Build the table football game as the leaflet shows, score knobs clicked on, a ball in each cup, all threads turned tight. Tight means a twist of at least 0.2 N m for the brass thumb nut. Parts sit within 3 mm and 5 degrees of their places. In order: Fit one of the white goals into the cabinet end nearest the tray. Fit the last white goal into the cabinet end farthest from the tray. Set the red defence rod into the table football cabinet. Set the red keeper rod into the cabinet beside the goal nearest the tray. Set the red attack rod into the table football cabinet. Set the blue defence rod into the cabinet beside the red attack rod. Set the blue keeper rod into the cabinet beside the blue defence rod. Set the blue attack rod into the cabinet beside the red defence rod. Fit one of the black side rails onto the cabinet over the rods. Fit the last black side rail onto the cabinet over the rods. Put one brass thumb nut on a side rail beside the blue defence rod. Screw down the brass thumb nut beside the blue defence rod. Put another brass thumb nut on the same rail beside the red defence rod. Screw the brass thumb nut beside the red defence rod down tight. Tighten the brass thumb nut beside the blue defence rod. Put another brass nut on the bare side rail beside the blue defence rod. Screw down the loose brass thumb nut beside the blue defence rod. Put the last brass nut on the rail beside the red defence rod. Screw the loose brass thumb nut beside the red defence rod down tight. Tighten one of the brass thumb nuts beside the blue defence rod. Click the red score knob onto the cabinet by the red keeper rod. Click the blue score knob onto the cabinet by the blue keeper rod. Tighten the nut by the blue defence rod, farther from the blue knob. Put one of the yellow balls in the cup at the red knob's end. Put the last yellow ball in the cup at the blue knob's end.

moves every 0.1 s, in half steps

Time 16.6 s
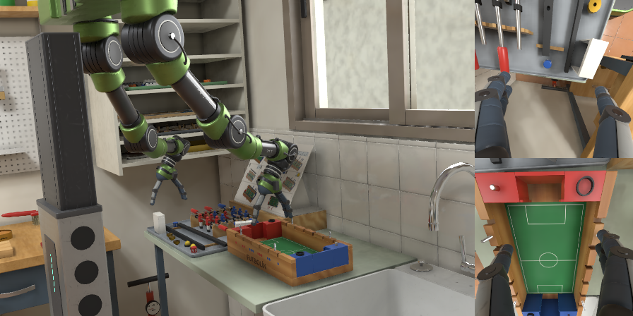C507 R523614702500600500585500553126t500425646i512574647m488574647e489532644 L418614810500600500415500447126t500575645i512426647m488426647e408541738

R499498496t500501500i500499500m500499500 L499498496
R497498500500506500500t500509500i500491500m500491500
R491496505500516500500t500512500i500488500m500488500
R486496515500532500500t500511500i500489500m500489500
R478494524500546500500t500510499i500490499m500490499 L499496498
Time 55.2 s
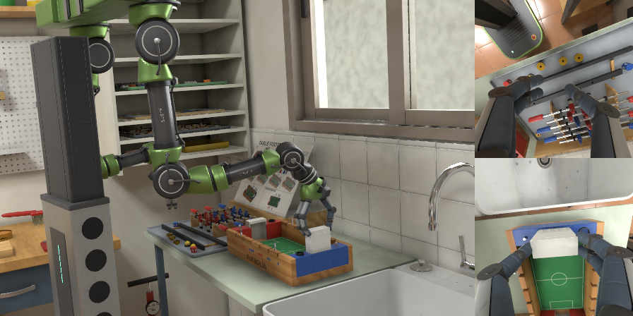C507 R554607634505599491411500454064t500460645i512541646m488541646e450560620 L431607752500600500495500600033t500526645i512476647m488476646e356556693

R497522500
R497536500
R497542500
R497544500
R499540498
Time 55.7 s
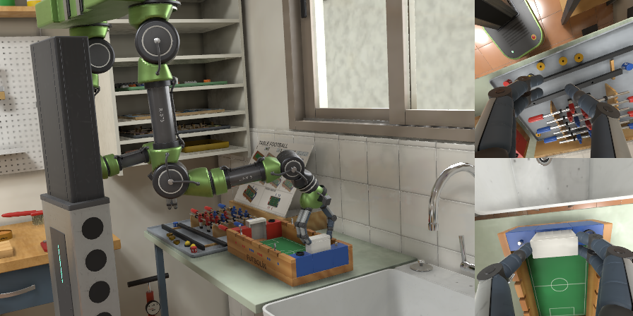C507 R553614634504599491411500454064t500460645i512541646m488541646e450560620 L431607752500600500495500600033t500526645i512476647m488476646e356556693

R499528498
R499518498
hold
hold
R497500500
hold
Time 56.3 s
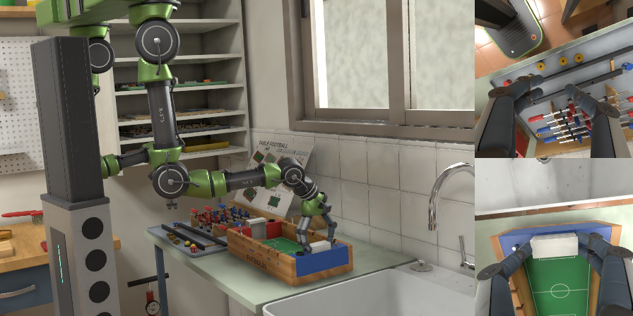C507 R554619634505599491411500454064t500460645i512541646m488541646e450560620 L431607752500600500495500600033t500526645i512476647m488476646e356556693

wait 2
Rt500517497i500485498m500485498
Rt500506500i500495500m500495500
Rt500499500i500501500m500501500
Rt500498500i500502500m500502500
Rt500497500i500503500m500503500
Rt500497500i500504500m500504500
Rt500492500i500507500m500507500
Ri500505500m500505500
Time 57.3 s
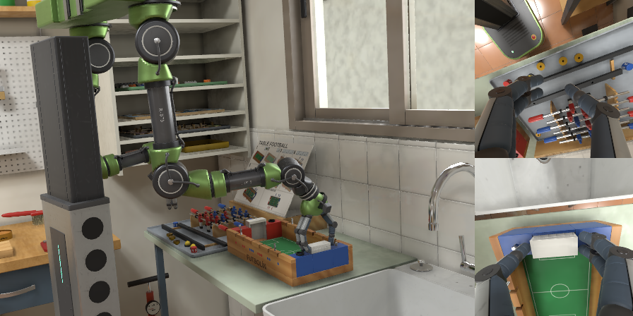C507 R554619634505599491411500454078t500453645i512548647m488548647e450560620 L431607752500600500495500600033t500526645i512476647m488476646e356556693

Rt500496500
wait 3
R499494498
R499482498
R496466501
R489454512498492501500
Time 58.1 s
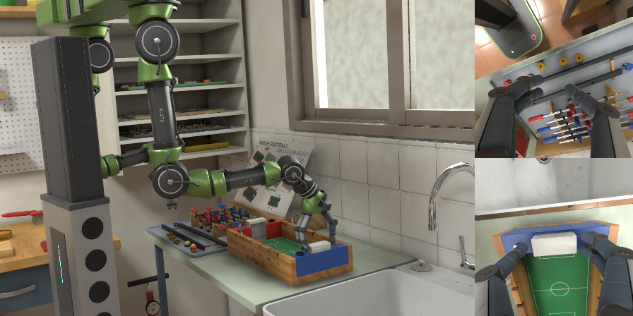C507 R554616634505599491411500454082t500450645i512549647m488549647e450560620 L431607752500600500495500600033t500526645i512476647m488476646e356556693

R480452525498478504500t500505500i500496500m500496500
R465458548498460507500t500513500i500488500m500488500
R452470567497444508500t500513500i500488500m500488500
R443480581497432508500t500512500i500488500m500488500
R439486586495428510500t500512500i500488500m500488500
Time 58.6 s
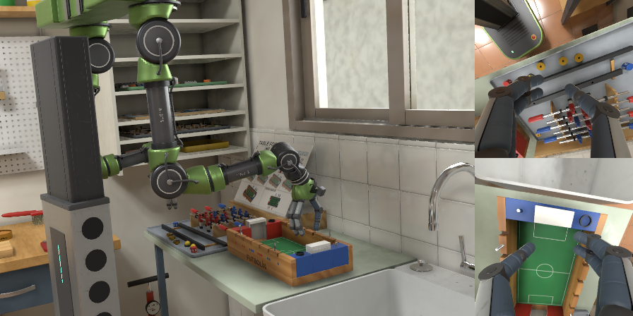C507 R546609645504599489429495429057t500463645i512538647m488538647e448560619 L431607752500600500495500600033t500526645i512476647m488476646e356556693

R436492589494426508500t500511500i500488500m500488500
R436496589494426508500t500502500i500498500m500498500
R436500589492426506500t500509498i500493499m500493499
R436500589492426506500t500501500i500499500m500499500
R435502590491426505500t500509498i500492498m500492498
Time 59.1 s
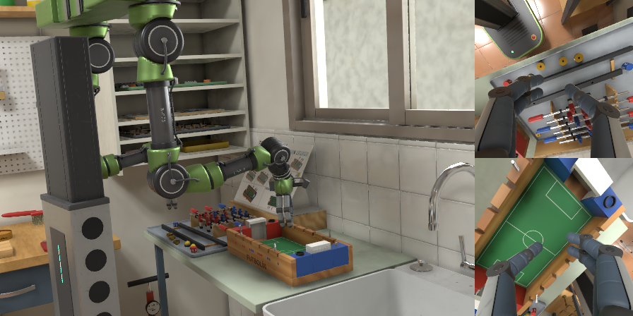C507 R533608664506599485478487403035t500475644i512527646m488527646e448560619 L431607752500600500495500600033t500526645i512476647m488476646e356556693

R436502589491426505500t500499501i500498500m500498500
R435504590490426503500t500505499i500496499m500496499
R436504589490426503500t500497501i500500501m500500501
R435504587490428501500t500498501
R435502587490428501500i500501501m500501501
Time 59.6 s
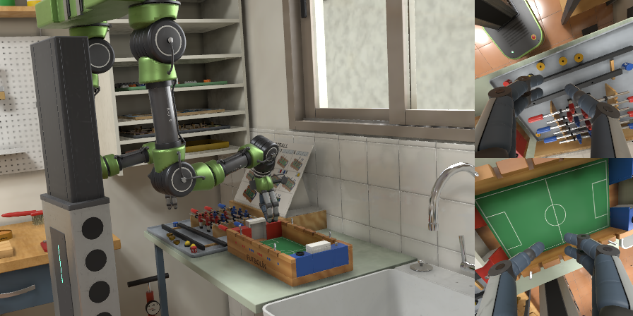C507 R519609683513597482532479408031t500476645i512524646m488524646e452560622 L431607752500600500495500600033t500526645i512476647m488476646e356556693

R433504588492426499500
R435504587490426498500
R435504587492426497500
R435502587493428495500
R435504587493428495500
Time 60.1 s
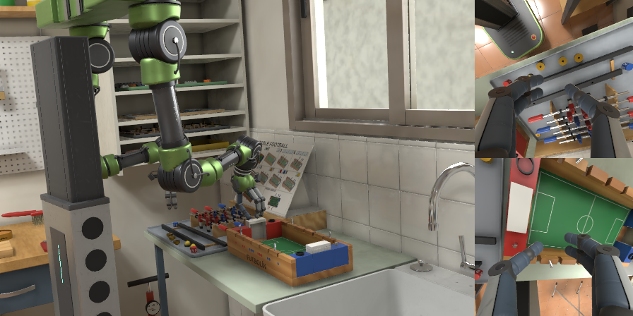C507 R506610703525596485575471440033t500475645i512525647m488525647e456559630 L431607753500600500495500600033t500526645i512476647m488476646e356556693

R434504586494426492500
R434504586495426491500
R434506586495426491500
R436508586498426491500
R436510586498426491500
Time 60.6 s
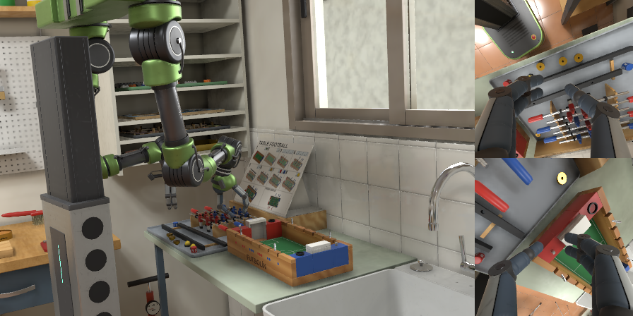C507 R492611722537593498592463489033t500475645i512525647m488525647e457557641 L431607753500600500495500600033t500526645i512476647m488476646e356556693

R436514586499426490500
R437518583499428490500
R441526576501434492500
R449530567502442493500
R465534545502460496500
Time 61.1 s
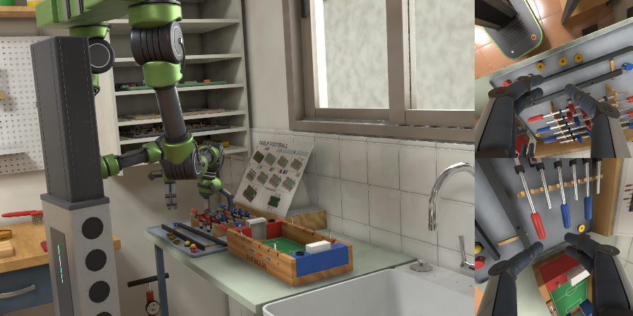C507 R479616740539590517583457536033t500475645i512525647m488525647e455554652 L431607753500600500495500600033t500526645i512476647m488476646e356556693

R480530523502478499500
R492520506502490499500
hold
hold
hold
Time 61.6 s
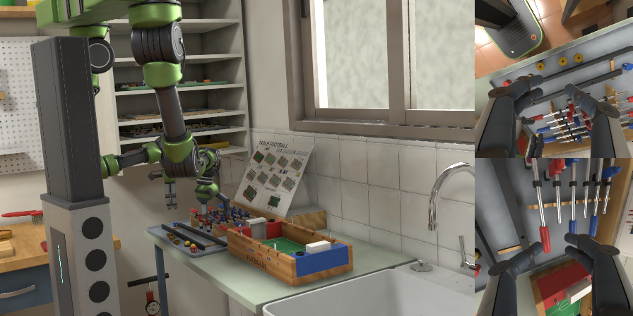C507 R477620744538590522578456545033t500475645i512525647m488525647e455553655 L431607753500600500495500600033t500526645i512476647m488476646e356556693

hold
hold
R500500497
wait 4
R500498497
hold
R502500496
hold
hold
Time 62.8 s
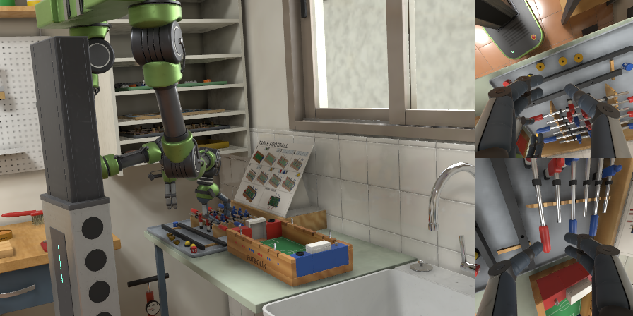C507 R477621743538590522578456544033t500475645i512525647m488525647e455553654 L431607753500600500495500600033t500526645i512476647m488476646e356556693

hold
R497508497
R499520496
R499536496
R499546496
R500542497
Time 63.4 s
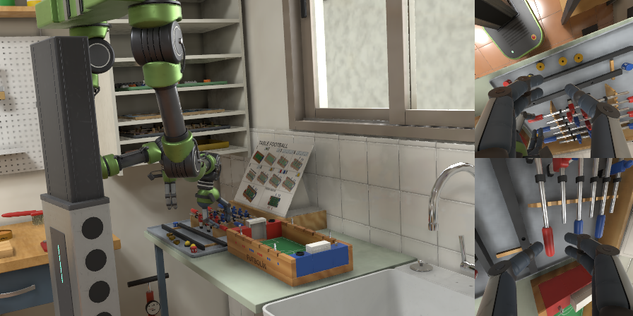C507 R477626743538590522578456544033t500475645i512525647m488525647e455553655 L431607753500600500495500600033t500526645i512476647m488476646e356556693

R499532498
R499518498
hold
hold
Rt500504500i500496500m500496500
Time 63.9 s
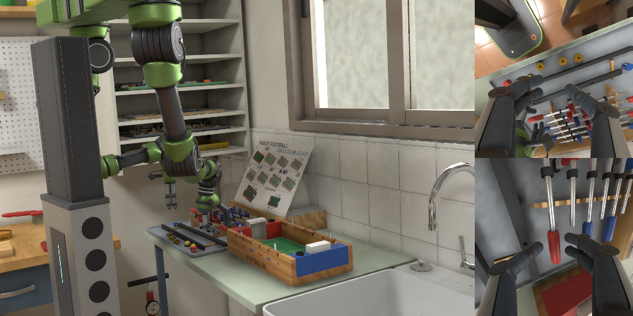C507 R477630743538590522578456544033t500475645i512525647m488525647e455553656 L431607753500600500495500600033t500526645i512476647m488476646e356556693

Rt500512500i500488500m500488500
Rt500509500i500491500m500491500
Rt500507498i500495499m500495499
Rt500514494i500489496m500489496
Rt500522489i500482492m500482492
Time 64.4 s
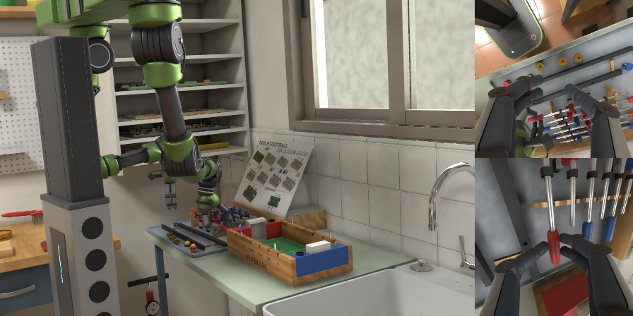C507 R477630743538590522578456544014t500485644i512516646m488516646e455553656 L431607753500600500495500600033t500526645i512476647m488476646e356556693

Rt500522489i500481492m500481492
Rt500520490
hold
hold
R500484497
R500466497500502500500
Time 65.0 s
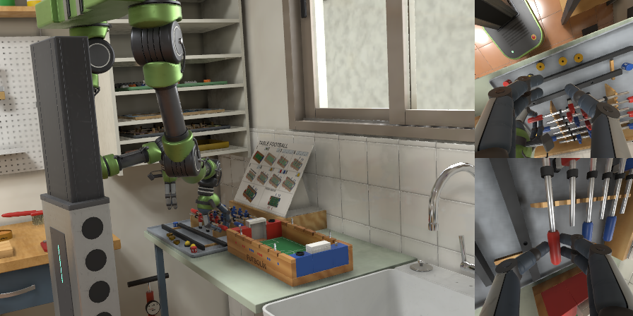C507 R477630743538590522578456544011t500486644i512515646m488515646e455553656 L431607753500600500495500600033t500526645i512476647m488476646e356556693

R500438494
R499418490500506500500
R502398477502514499500
R503390463502524499500
R504394446505536496500
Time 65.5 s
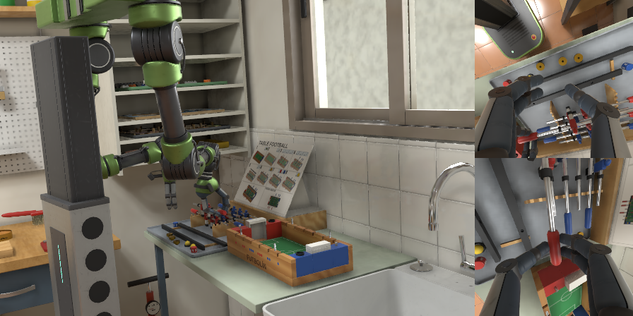C507 R477612740540589520581455538011t500486644i512515646m488515646e454555651 L431607753500600500495500600033t500526645i512476647m488476646e356556693

R505410432503546495500
R508430423502552493500
R508448420502554496500
R508464420502554499500
R509474421501554502500
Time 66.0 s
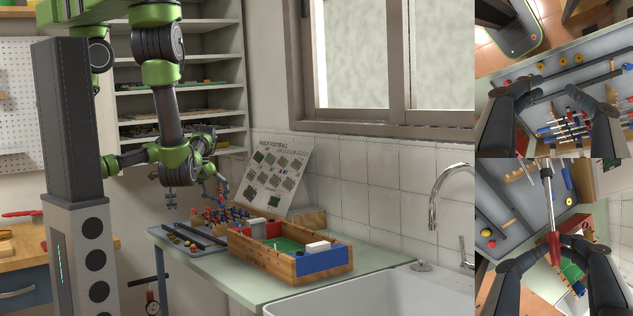C507 R479598724547588505588452506011t500486644i512515646m488515646e453558640 L431607753500600500495500600033t500526645i512476647m488476646e356556693

R509482421501554504500
R509488421502554506500
R508494420502554506500
R508500420502554506500
R508502420503554503500
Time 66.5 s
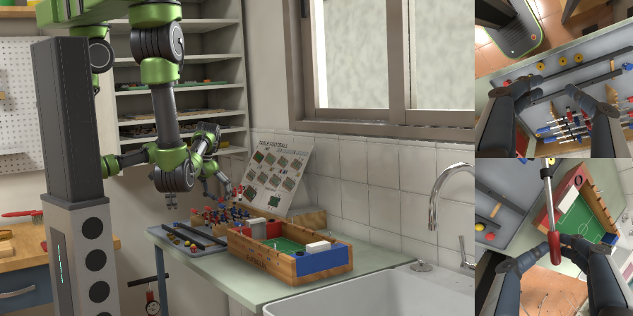C507 R481595707542590487585456470011t500486644i512515646m488515646e451560629 L431607753500600500495500600033t500526645i512476647m488476646e356556693

R508506420501554502500
R508510420503554500500
R508516420502552499500
R509524421502552499500t500519491
R509532421502552499500
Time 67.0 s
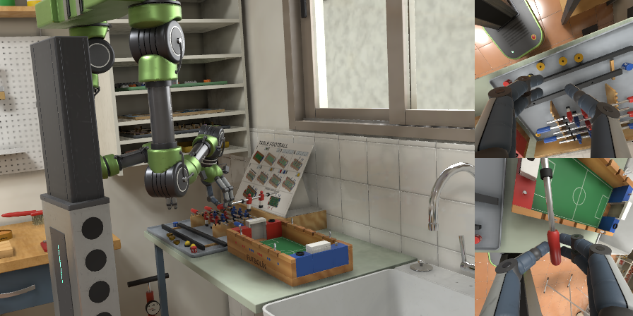C507 R483598690533590473567458439011t500486644i512515646m488515646e447560615 L431607753500600500495500600033t500526645i512476647m488476646e356556693

R510552423502552499500
R509570427502548499500
R506582445502536499500
R501580465502524499500
R501566483
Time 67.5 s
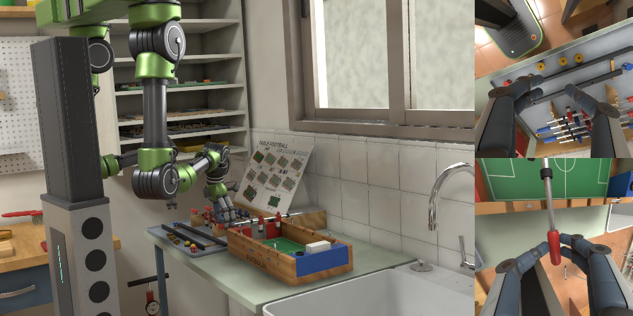C507 R485613676523591465544458421011t500486644i512515646m488515646e442559605 L431607752500600500495500600033t500526645i512476647m488476646e356556693

R499546493
R499526498
hold
hold
hold
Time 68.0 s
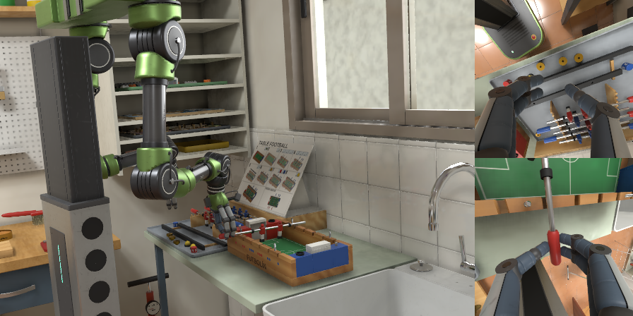C507 R485619676523591465542458420011t500486644i512515646m488515646e441559604 L431607752500600500495500600033t500526645i512476647m488476646e356556693

hold
hold
hold
Rt500518492i500481491
hold
hold
R500500500
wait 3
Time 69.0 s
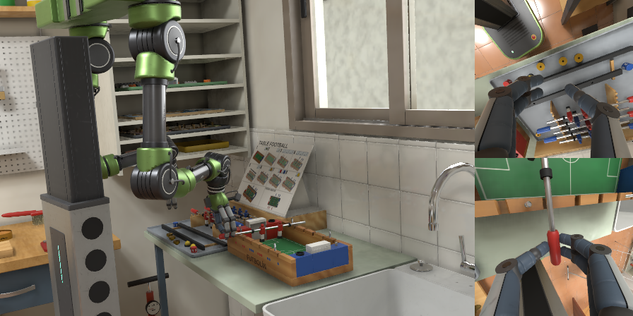C507 R485619676523591465542458420012t500486644i512515646m488515646e441559604 L431607752500600500495500600033t500526645i512476647m488476646e356556693

R499504498499500496500
R500510497498500491500
R500514497
R499516498
R499516498
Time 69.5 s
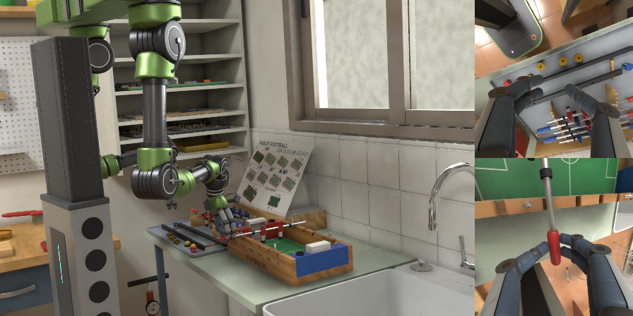C507 R485621676526589463541456420012t500486644i512515646m488515646e442559604 L431607752500600500495500600033t500526645i512476647m488476646e356556693

R499516498
R499514498
R499512498
R498510501
hold
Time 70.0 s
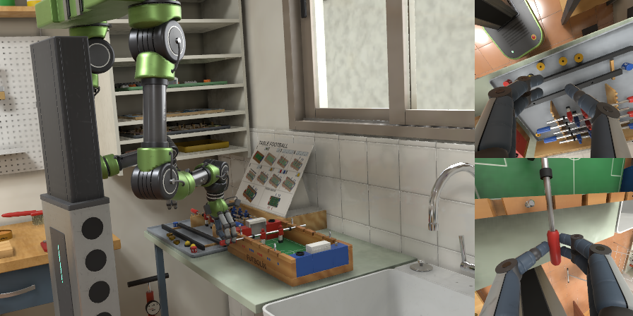C507 R485624676526589464541456420012t500486644i512515646m488515646e442559604 L431607752500600500495500600033t500526645i512476647m488476646e356556693

hold
R499500498
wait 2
R499500498500500500500t500509496i500490496m500490496 L503500510497490500500
Rt500501500i500499500m500499500 L509500526497480500500
Rt500499500i500502500m500501500 L519502550494462500500
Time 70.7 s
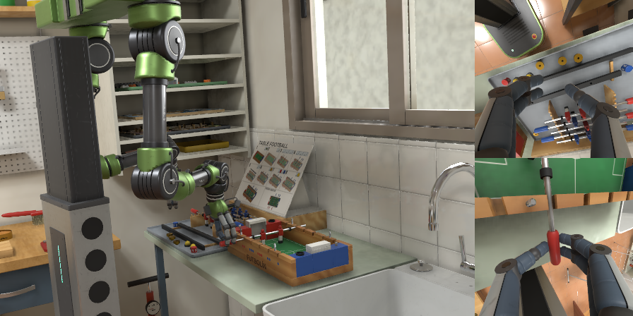C507 R485625676526589464541456420013t500485644i512515646m488515646e442559604 L431607754501600499491501600033t500526645i512476647m488476646e358556694

R500498500t500498500i500503500m500503500 L524504569492448499500
R498492501t500497500i500504500m500504500 L532504583490436498500
R497486503t500494500i500505500m500505500 L533504591492430497500
R497476503i500505500m500505500 L534504595492426497500
R500464500500498500500t500495501 L534504595492426494500
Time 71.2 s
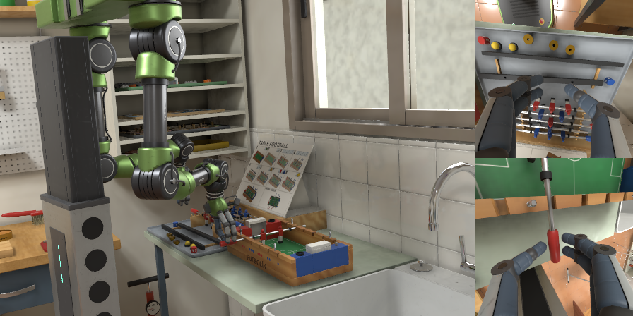C507 R485623676526589464541456420025t500479644i512521646m488521646e442559604 L438608771504600493448508585033t500526645i512476647m488476646e379560705

R510446494502490499500 L532504593492426494500
R525434486505478496500t500497501i500502500m500502500 L532504593494426492500
R549436477508462494500i500502500 L532504593494426492500
R571446469512446492500t500498500 L532504593495426491500
R585462461513436491500 L532504593497426490500
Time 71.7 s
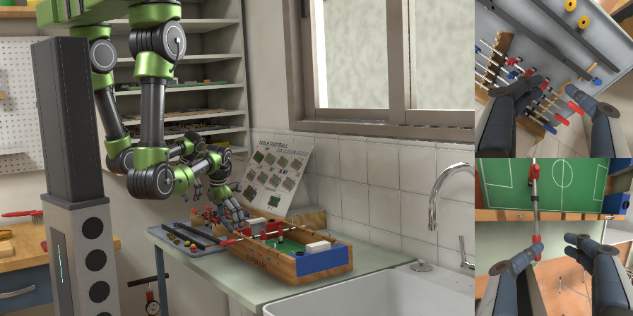C507 R492611674534590473555458428031t500475645i512524646m488524646e438558602 L446610792514599493411516544033t500526645i512476647m488476646e396557724

R591472459516432491500m500501500 L532506593498426491500
R592482460518432493500 L534508592499426490500
R591488462519432494500 L533510591499426490500
R585492464517438496500 L533514591501426489500
R575496468515446495500 L533518591502426490500
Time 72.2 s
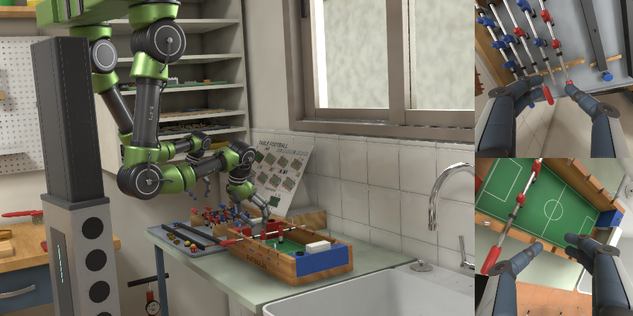C507 R512607666543590506582463457033t500474645i512524646m488524646e431558608 L453612813523597502403524490033t500526645i512476647m488476646e407549743

R557496475512458495500 L532524583504430489500
R538498483509470498500 L528530573503440492500
R519498489 L517532548503458495500
L508530525503476497500
L501520507
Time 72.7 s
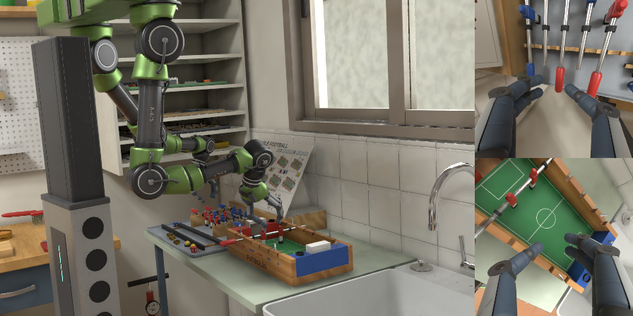C507 R521607663542589520589464473033t500474645i512524646m488525646e434559613 L459619827525596514416529454033t500526645i512476647m488476646e414539757

hold
hold
hold
hold
hold
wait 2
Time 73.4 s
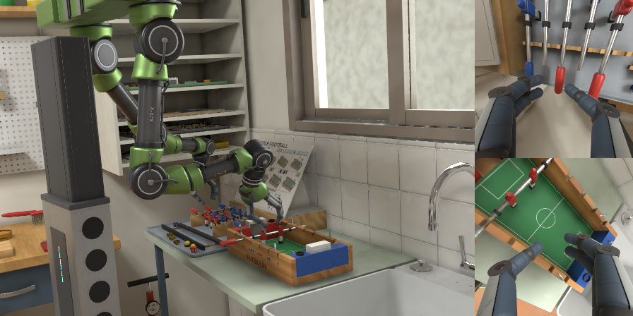C507 R521607663542589520589464473033t500474645i512524646m488525646e434559613 L459620828525596515417529453033t500526645i512476647m488476646e414538757

L497510497
L496522498
L497536500
L497544500
L499542498
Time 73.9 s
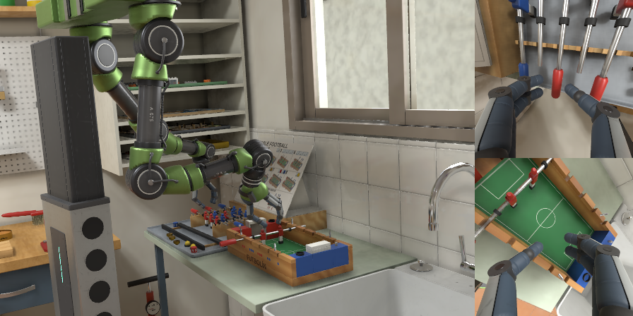C507 R520607663542589520589464473033t500474645i512524646m488525646e434559613 L459626828525596514417529453033t500526645i512476647m488476646e415536760

L497532497
L499516498
hold
hold
Lt500496500i500504500m500504500
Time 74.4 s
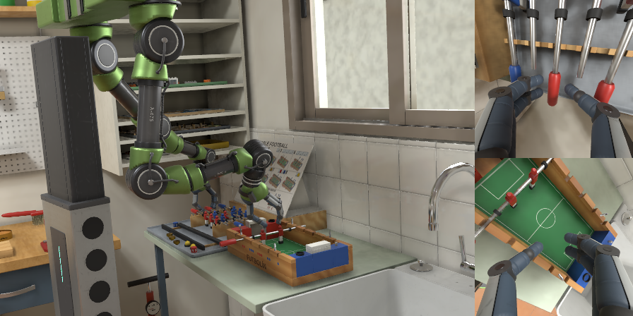C507 R520607663542589520589464473033t500474645i512524646m488525646e433559613 L458630828525596514417529453033t500526645i512476647m488476646e417533763

Lt500488500i500512500m500512500
hold
Lt500497499i500503499m500503499
Lt500490496i500508497m500508497
Lt500482491i500514494m500514494
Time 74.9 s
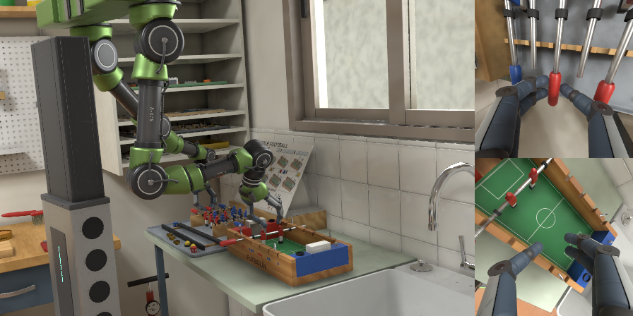C507 R520607663542589520589464473033t500474645i512524646m488525646e434559613 L458630828525596515417529453015t500517645i512484646m488485646e417533763

Lt500478489i500518493m500517493
Lm500517493
Lt500480491
Lt500481491
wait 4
L497496497
hold
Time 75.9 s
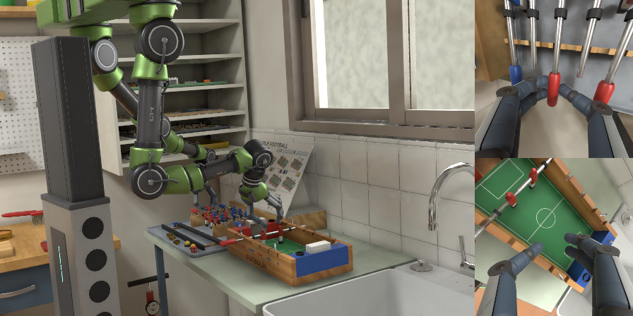C507 R520607663542589520589464473033t500474645i512524646m488525646e434559613 L458630828525596515417529453012t500514643i512485646m488485646e417533763

hold
hold
L497480497
L499462496
L499438496
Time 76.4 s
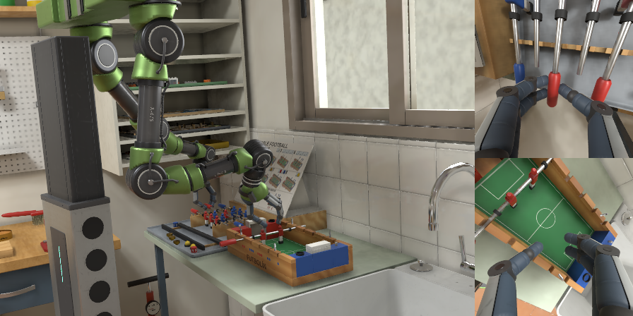C507 R521607663542589520589464473033t500474645i512524646m488525646e434559613 L458626828525596515417529453012t500514643i512485646m488485646e416535761

L499426496500500497500
L497430497503500492500t500481492i500518492m500518493
L497444497508500485500
L496458493513498476500
L497462490517498470500
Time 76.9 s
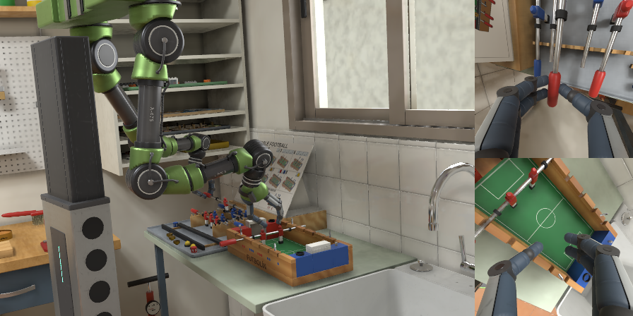C507 R520607663542589520589464473033t500474645i512524646m488525646e434559613 L458614827534592520420540455012t500514644i512485646m488486646e409543752

L497458481515496471500
L498452473513494478500
L504442449510486481500
L509438424510478481500
L514440396511468482500
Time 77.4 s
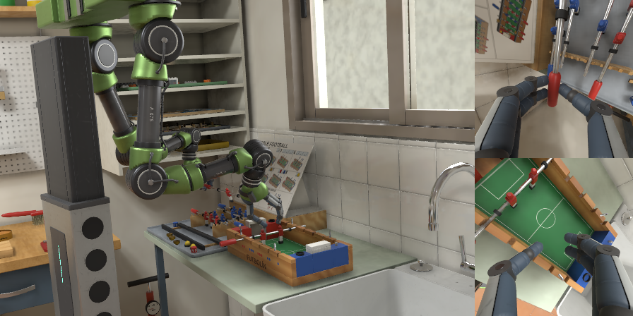C507 R520607663542589520589464473033t500474645i512524646m488525646e434559613 L459603818546583533433556452012t500514644i512485646m488486646e400553738

L515450376510464484500
L519462365510460487500
L519472363507460489500
L521482361503458495500
L519488363500458497500
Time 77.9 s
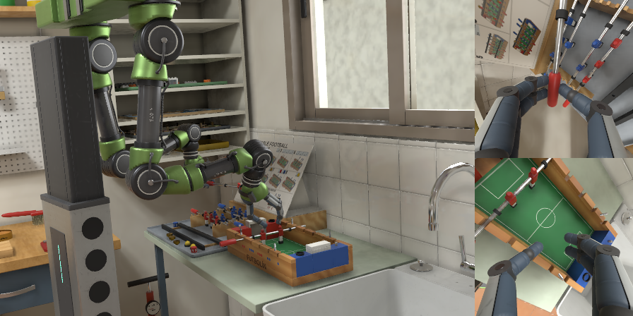C507 R520607663542589520589464473033t500474645i512524646m488525646e434559613 L464595790539577551454564439012t500514644i512486646m488485646e390559716

L519494363499458498500
L518496361499458498500
L520498360497458497500
L520498360496458498500
L519500363494458500500
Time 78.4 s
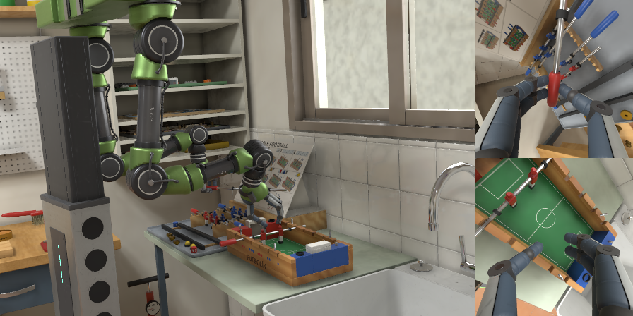C507 R521607663542589520589464473033t500474645i512524646m488525646e434559613 L468595760522577560475564427012t500514644i512486646m488486646e383560708

L521498364492458499500
L521498364489458499500
L522498366486458499500
L520500372482462500500
L518500385473464499500
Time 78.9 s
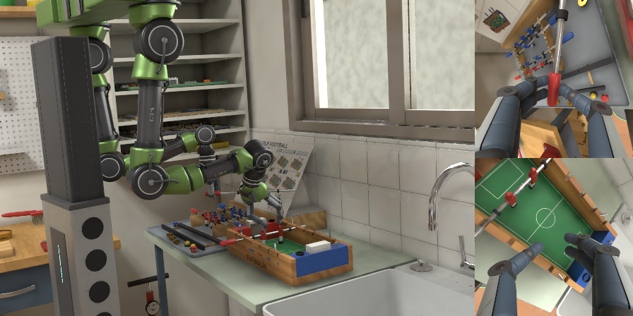C507 R521607663542589520589464473033t500474645i512524646m488525646e434559613 L472595731503582557499557418012t500514644i512486646m488486646e386560707

L516502402463468497500
L514502415454472495500
L512506419449474493500
L512508416450472490500
L513518405454468489500
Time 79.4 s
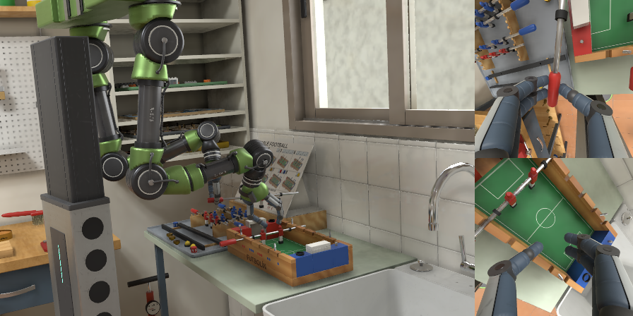C507 R521607663542589520589464473033t500474645i512524646m488525646e434559613 L475597711498596527520527406012t500514644i512486646m488486646e390560707

L516528392461464488500
L515548385472464489500
L514564390485466492500
L509580416496474495500
L507584444500482497500
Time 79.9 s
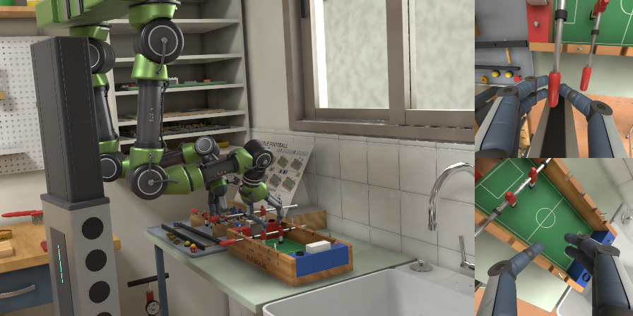C507 R521607663542589520589464473033t500474645i512524646m488525646e434559613 L479609689498599512543511411012t500514644i512486646m488486646e386560706

L502574472502490499500
L499554490502496499500t500482492i500519491
L499528498
L497512500
hold
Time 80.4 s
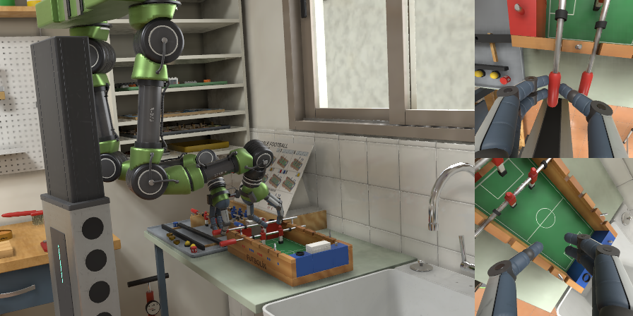C507 R521607663542589520589464473033t500474645i512524646m488525646e434559613 L479618687498599512546512412012t500515644i512486646m488486646e386560706

hold
hold
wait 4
L498500501
L497500503
hold
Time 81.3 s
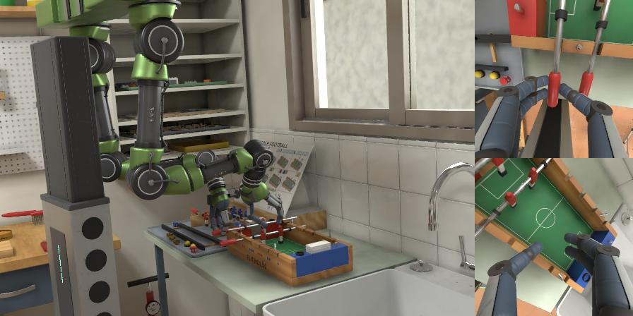C507 R521607663542589520589464473033t500474645i512524646m488525646e434559613 L479619687498599512546512412012t500515644i512486646m488486646e386560706

hold
hold
L497504500502500499500
L496512501
L496516501500500497500
L496514501
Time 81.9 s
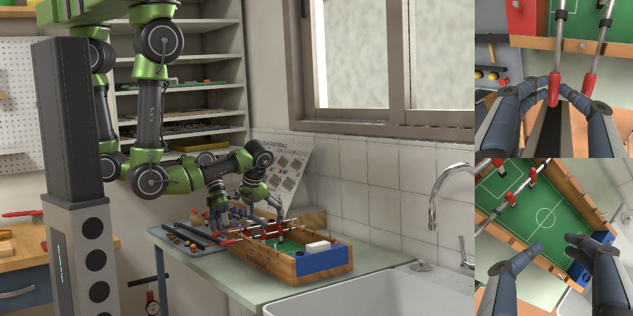C507 R521607663542589520589464473033t500474645i512524646m488525646e434559613 L479621687499599513546512412012t500515644i512486646m488486646e386560706

L497514500
L496516498502500499500
L496516498
L499512498
L499508498
